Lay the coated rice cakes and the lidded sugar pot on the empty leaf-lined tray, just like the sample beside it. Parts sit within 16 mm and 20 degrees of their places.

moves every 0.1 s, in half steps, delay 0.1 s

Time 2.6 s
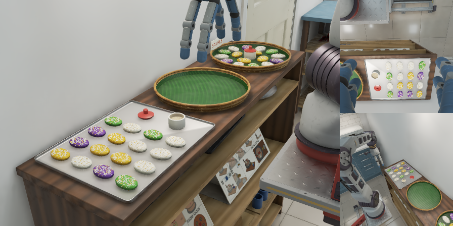C528 R519561433501600500445500416126t518426647i518574647m482574647r482426647e608482461

hold
R494504502t500504500i500496500m500496500r500504500
R485508504501500502500t500507500i500493500m500493500r500507500
R472516507t500510500i500490500m500490500r500510500
R463522508502500503500t500510500i500490500m500490500r500510500
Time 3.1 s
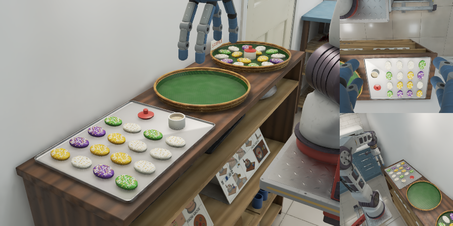C528 R517562434500600500445500416120t518432647i518568647m482568647r482432647e607482461

R453528511502500503500t500508500i500490500m500490500r500510500
R449530512t500506500i500490500m500490500r500510500
R444534513502500503500t500505500i500489500m500489500r500511500
R446536512t500506500i500489500m500489500r500511500
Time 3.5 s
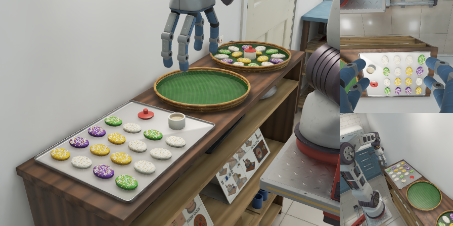C528 R508568436499600502445501416097t518442647i518555647m482555647r482445647e599482458

R446536512502500506500t500507500i500489500m500489500r500511500
R449536512t500508500i500489500m500489500r500511500
R449536512504500505500t500508500i500489500m500489500r500511500
R449538512t500508500i500489500m500489500r500511500
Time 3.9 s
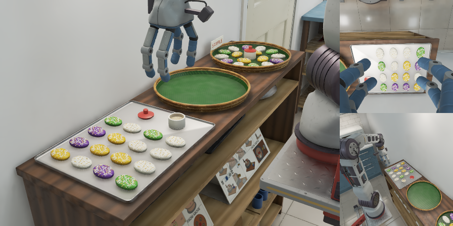C528 R497575438496600503445500416075t518451647i518542647m482542647r482458647e589482456

R450540511502500503500t500508500i500494500m500494500r500506500
R451542513501500504500t500508500i500495500m500495500r500505500
R451542513502500506500t500509500i500496500m500496500r500504500
R451542513t500502499i500498499m500498499r500502499
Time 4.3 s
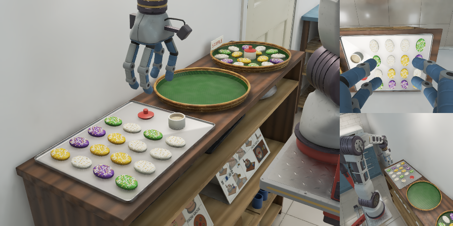C528 R486583440494600504445500416056t518461647i518534647m482534647r482466647e578484454

R455544510502500503500t500508498i500486497m500486497r500514497
R455546510502500503500t500502500i500499500m500499500r500501500
R456548509504500505500t500504501
R459550509t500502501i500505501m500505501r500495501
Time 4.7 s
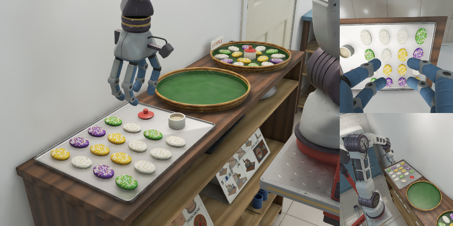C528 R477592442492599506445501416044t518467646i518527646m482527646r482473646e567486453

R462552510501500504500
R465552510501500504500
R468554507504500505500
R469556506
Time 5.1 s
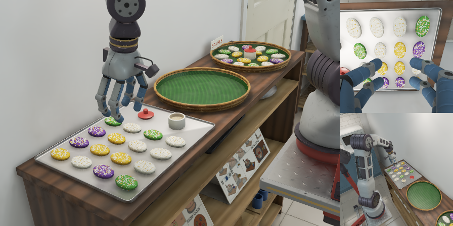C528 R469603444489599507445500416045t518470647i518530647m482530647r482470647e557490452

R474560505502500503500
R477562506501500504500
R484558502501500504500
R490554503502500503500
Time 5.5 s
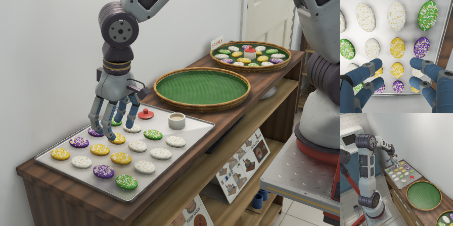C528 R464616445487599509445500416045t518470647i518530647m482530647r482470647e547495451

R496544501502500503500
R497534500
R500520500
hold
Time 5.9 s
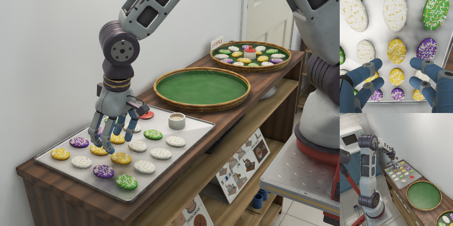C528 R463624445486598510445500417045t518470647i518530647m482530647r482470647e542498450

hold
hold
R499502498
R499508498500498500500
R499512498500496500500
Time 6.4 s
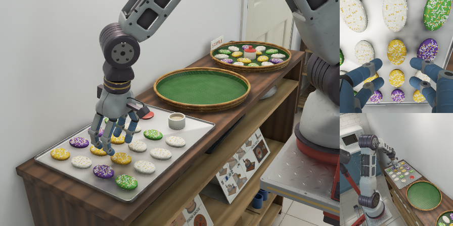C528 R462625445485598510445500416045t518470647i518530647m482530647r482470647e541498450

R500512497500496500500
R500510497500496500500
R500510500
R500512500
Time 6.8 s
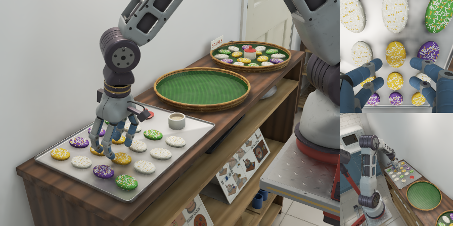C528 R462627445485598509448500415045t518470647i518530647m482530647r482470647e540499450

R500512500
R500510500
R500510500
R500510500
